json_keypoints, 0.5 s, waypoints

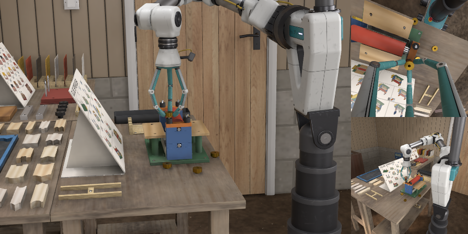R 419 -178 164, 1 0 -100, 20 98 0, 26, tips 0 -19 198, 17 9 199, -17 10 199. Base. Camera 634 1594 588, -13 -96 -24, -99 14 -2
{"arm": {"points": [417.9, -178.4, 283.9, 414.0, -200.7, 163.8, 423.5, -155.5, 164.0], "thumb": [0.0, -19.4, 198.5], "index": [16.9, 9.3, 199.1], "middle": [-17.3, 9.5, 199.2]}, "base": [0.0, 0.0, 0.000]}

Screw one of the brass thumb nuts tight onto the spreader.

{"arm": {"points": [418.9, -179.5, 282.6, 441.8, -191.9, 162.6, 396.9, -165.8, 162.6], "thumb": [0.0, -22.2, 199.5], "index": [19.2, 11.1, 199.1], "middle": [-20.0, 11.4, 199.3]}}
